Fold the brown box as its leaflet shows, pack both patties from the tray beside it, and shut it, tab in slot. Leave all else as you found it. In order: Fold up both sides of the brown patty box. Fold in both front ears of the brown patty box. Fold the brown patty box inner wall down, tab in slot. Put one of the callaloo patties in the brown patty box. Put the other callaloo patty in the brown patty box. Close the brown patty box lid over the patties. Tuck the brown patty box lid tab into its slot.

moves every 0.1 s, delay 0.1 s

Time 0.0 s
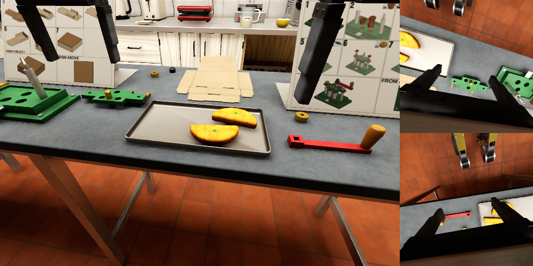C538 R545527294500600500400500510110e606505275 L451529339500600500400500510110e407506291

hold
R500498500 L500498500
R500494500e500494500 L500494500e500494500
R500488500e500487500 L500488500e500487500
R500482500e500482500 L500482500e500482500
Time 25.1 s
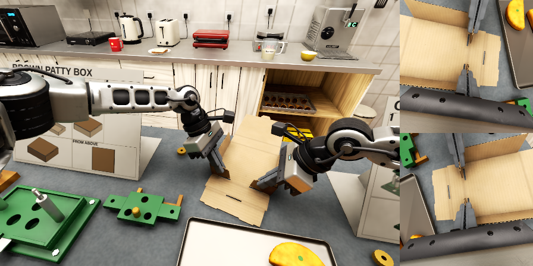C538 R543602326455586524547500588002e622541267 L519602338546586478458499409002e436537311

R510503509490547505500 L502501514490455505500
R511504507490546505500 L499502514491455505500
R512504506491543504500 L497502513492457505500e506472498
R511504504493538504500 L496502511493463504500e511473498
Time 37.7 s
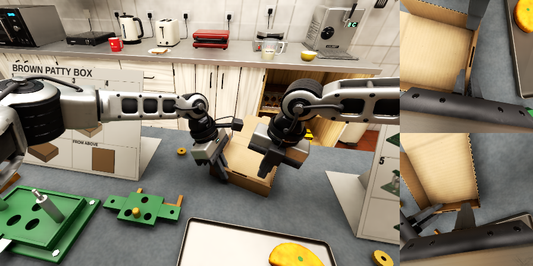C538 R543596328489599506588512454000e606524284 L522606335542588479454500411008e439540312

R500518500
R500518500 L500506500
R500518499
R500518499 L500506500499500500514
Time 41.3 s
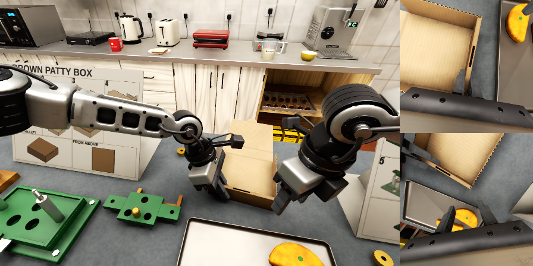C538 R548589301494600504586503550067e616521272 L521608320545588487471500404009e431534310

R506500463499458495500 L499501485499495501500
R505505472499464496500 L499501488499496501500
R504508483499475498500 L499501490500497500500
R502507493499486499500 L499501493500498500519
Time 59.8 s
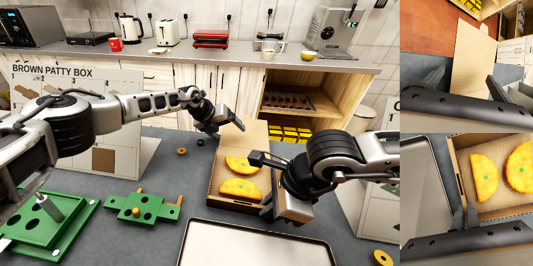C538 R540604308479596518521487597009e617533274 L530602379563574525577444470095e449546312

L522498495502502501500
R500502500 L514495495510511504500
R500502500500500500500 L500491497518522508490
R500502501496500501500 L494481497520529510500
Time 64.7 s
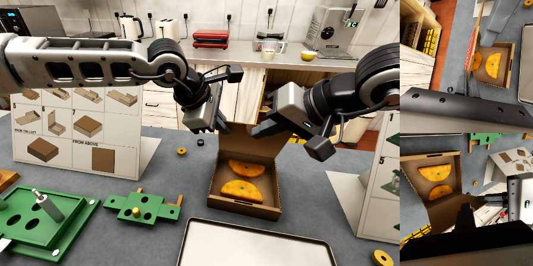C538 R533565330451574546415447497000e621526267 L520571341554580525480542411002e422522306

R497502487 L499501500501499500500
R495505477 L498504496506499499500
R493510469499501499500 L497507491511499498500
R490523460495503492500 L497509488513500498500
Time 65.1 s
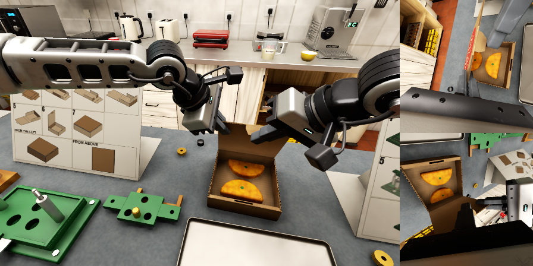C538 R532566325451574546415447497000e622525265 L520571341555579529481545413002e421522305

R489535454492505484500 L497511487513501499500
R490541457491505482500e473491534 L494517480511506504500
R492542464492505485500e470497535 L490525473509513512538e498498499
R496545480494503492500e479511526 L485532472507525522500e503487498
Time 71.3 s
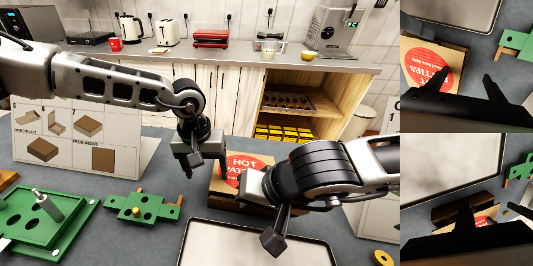C538 R528598308476591533405470513000e611530280 L508596327520598499404520519080e431521309

R501500501
L499505499e502497500
L499506499
L500507499
L499508499
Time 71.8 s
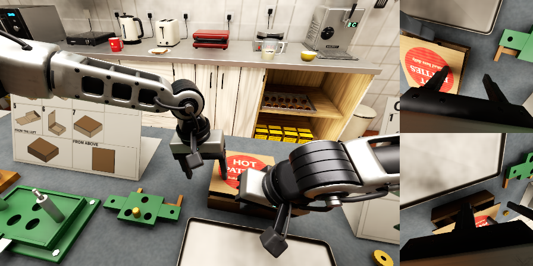C538 R528598308476591532405470513000e611531280 L508597327521598499404521519080e431521308

L499509499
hold
hold
L499505499
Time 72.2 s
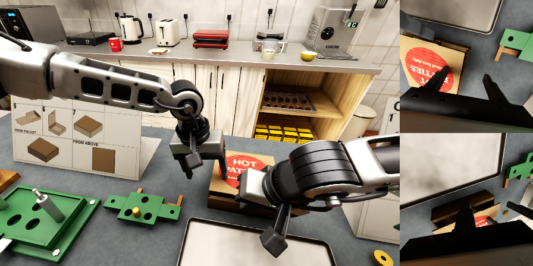C538 R528598308476591532405470513000e611531281 L509597328522598499404522519080e431521309

L499501499
R500500501
L500501499
hold
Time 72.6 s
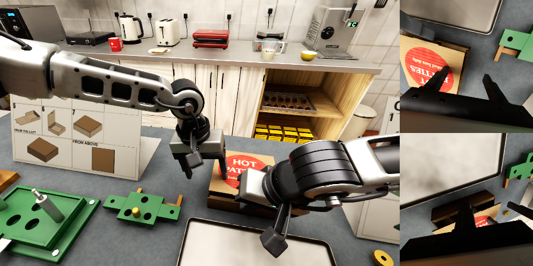C538 R528598308476592532405470513000e611530280 L508597327521598499404521519080e431521308

R500500502
L500502500
hold
L500502500
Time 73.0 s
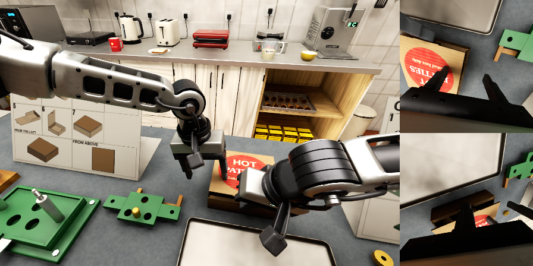C538 R528598308476592532405470513000e611530280 L508597327520598499404520519080e432520308

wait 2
R500501500 L500499500
R500501499 L500497500
hold
R500500499
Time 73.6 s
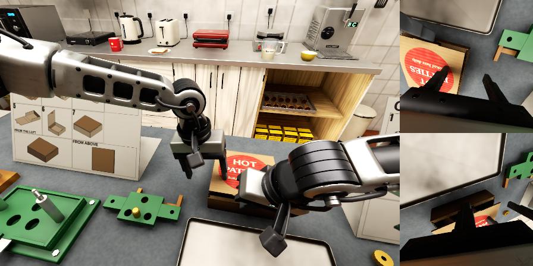C538 R528598308476591532405470513000e611531280 L508596327520598499404519519080e432520308

hold
hold
L500501500
L500502500
L500503500
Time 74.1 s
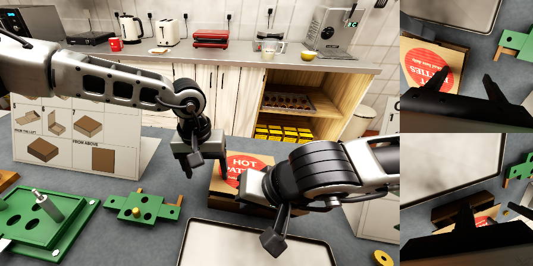C538 R528598308476591532405470513000e611531280 L508596327520598499404519519080e432520308

L500503500
hold
L500504500
hold
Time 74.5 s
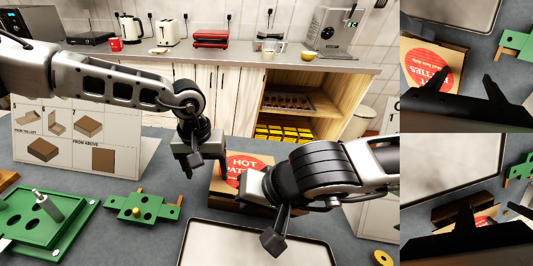C538 R528598308476591533405470513000e611531280 L509597327520598499404520519080e432520308

hold
L500501500
L500499500
hold
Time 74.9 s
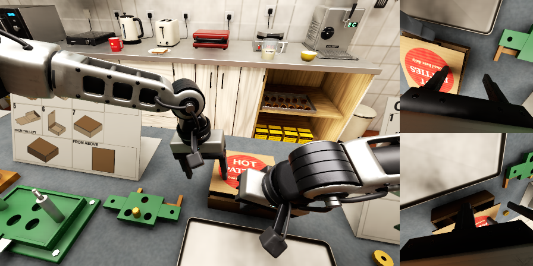C538 R528598308476591532405470513000e611531280 L508597327520598499404520519080e432521308

R500500501
hold
hold
hold
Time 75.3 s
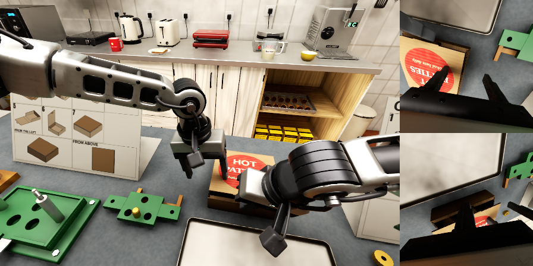C538 R528598308476591532405470513000e611531280 L508596327520598499404519519080e432520308

hold
R500500501
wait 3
L499501500
L499502500
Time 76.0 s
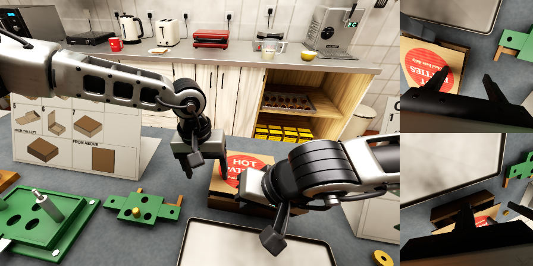C538 R528598308476591532405470513000e611531280 L508596327520598499404519519080e432520308

L500503500
hold
L500503500
L500504499
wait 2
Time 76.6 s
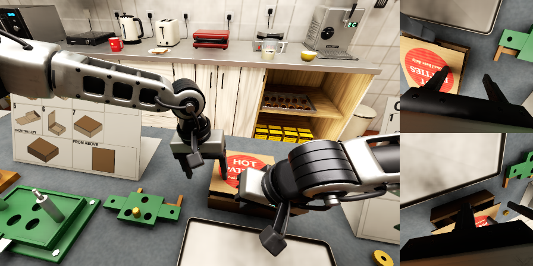C538 R528598308476591533405470513000e611531280 L508597327520598499404520519080e432521308

R500500499 L500501501
R500500498 L500499502
L501499503
hold
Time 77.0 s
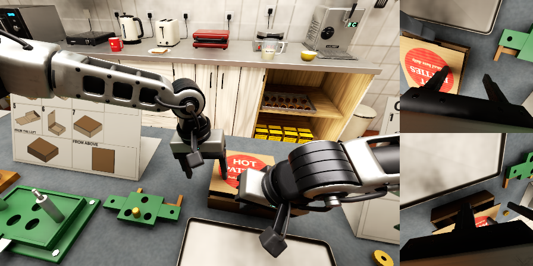C538 R528598308476591532405470513000e611531280 L508596327520598499404520519080e432521308

R500500500 L500502501
L500503500
L500503500
hold
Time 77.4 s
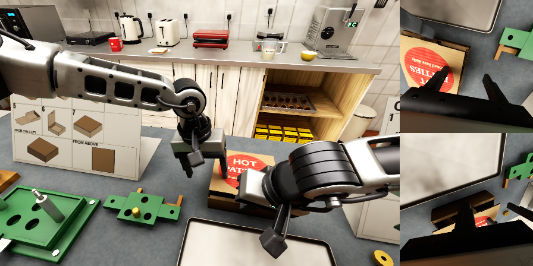C538 R528598308476591532405470513000e611531280 L509597328520598499404520519080e432521309

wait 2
R500500501
hold
R500500502
L500503500
R501500502
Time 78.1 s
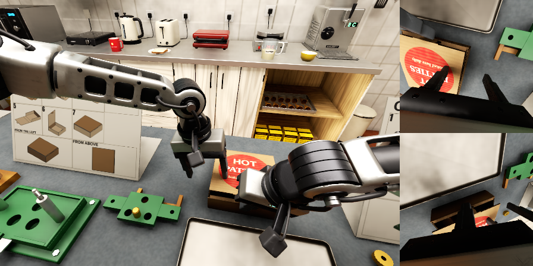C538 R528598308476592532405470513000e611531281 L509597328520598499404520519080e432521309

hold
R501500502
hold
L500504499
hold
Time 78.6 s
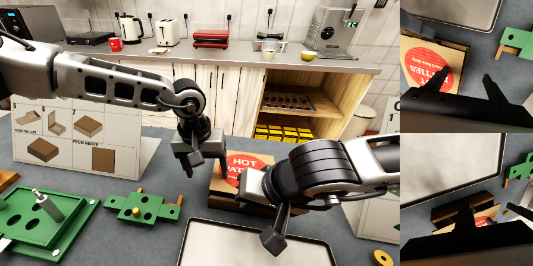C538 R528598308476592532405470513000e611531280 L509597328520598499404520519080e432521309

R501500502
hold
hold
L500503499
hold
L500502499
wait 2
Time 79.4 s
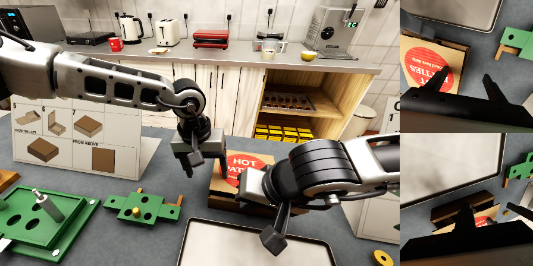C538 R528598308476592532405470513000e611531280 L509597328520598499404520519080e432521309

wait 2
R501500502
hold
R501501503
hold
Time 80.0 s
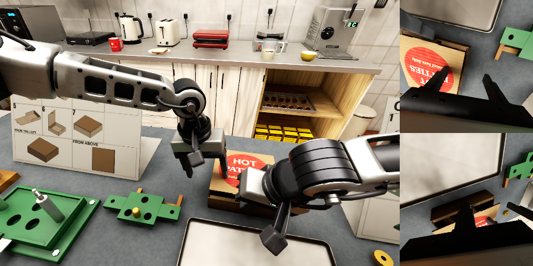C538 R528598308476592532405470513000e611531280 L509597328520598499404520519080e432521309

hold
hold
R500500500 L499502499
L499503499
R499500499 L500503499
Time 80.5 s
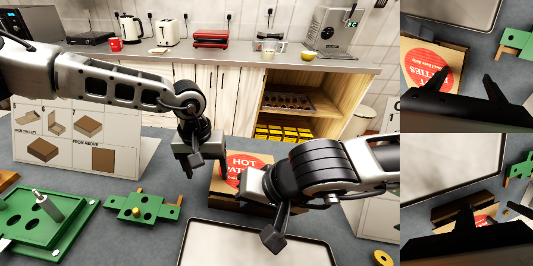C538 R528598309476592532405470513000e611531280 L508598328520598499404519519080e432521309

R499500498 L500503499
hold
R500500499
hold
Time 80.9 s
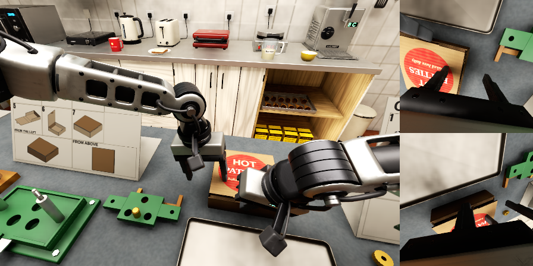C538 R528598308476591532405470513000e611531280 L508598327520598499404519519080e432522309

hold
R498495492 L500505499
R499489484499501500500 L499510498
R514481484494501498500 L499513498
R530475488489502497540 L499513499
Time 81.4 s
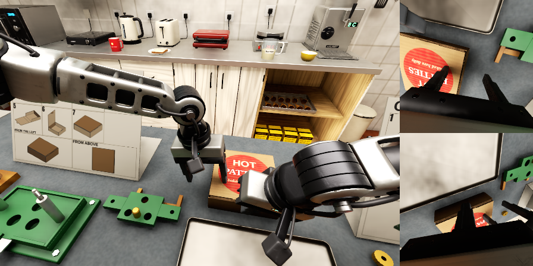C538 R530594303477593529405472515000e613528278 L509601327521598499404520519080e432523309

R537472489486502497540 L500512499
R535473490486501497540
R522483494491500498531
L499511499
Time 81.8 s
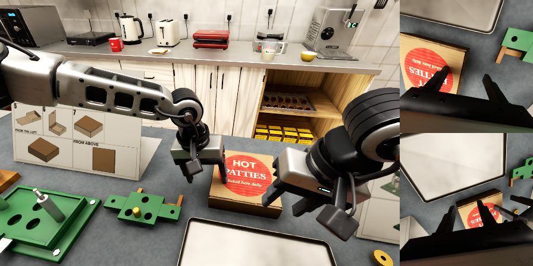C538 R543584299481597515405478521064e620524268 L509601328522597499404522519080e431524309

hold
hold
hold
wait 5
R511497503498501500500e505497491 L499497499
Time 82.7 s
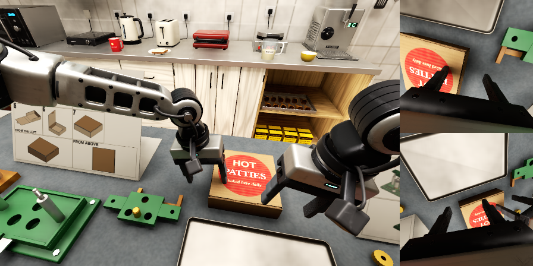C538 R543583299482597513404479521071e621523267 L509601328523597499405523519080e431524309

R522494505496501500506 L498482500
R526492504496501500500 L493466504500499503500e497478494
R524492503496501499514 L484459507499497503510e490478492
R524492504496502499500 L480458509498497503500e486482491
